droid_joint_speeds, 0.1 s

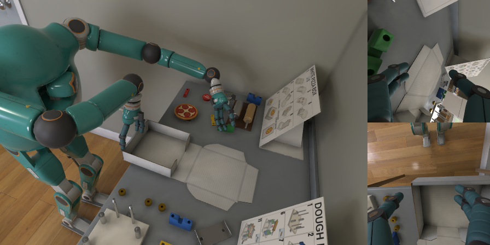R joints 104 30 -80 95 92 -90 0, 416 13 97, -3 -13 -99, 4 99 -13, 103, tips 0 -60 146, 12 60 147, -12 60 147. L joints 75 46 -45 42 -67 49 -60, 753 240 94, 55 -60 -58, 39 -43 81, 80, tips 0 50 146, 12 -48 147, -12 -48 146. Torso joints 450. Base. Camera 790 -546 798, -21 70 -68, 94 34 7

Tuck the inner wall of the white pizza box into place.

[-0.07, -0.02, -0.05, 0.00, -0.08, 0.06, 0.01, 0.18, 0.000, 0.000, 0.000, 0.000, 0.000, 0.000, 0.000, 0.000, 0.000, 0.00, 0.00, 0.00, 0.00, 0.00, 0.00, 0.00, 0.36, 0.000, 0.000, 0.000, 0.000, 0.000, 0.000, 0.000, 0.000, 0.000, 0.000, 0.000, 0.000, 0.00]
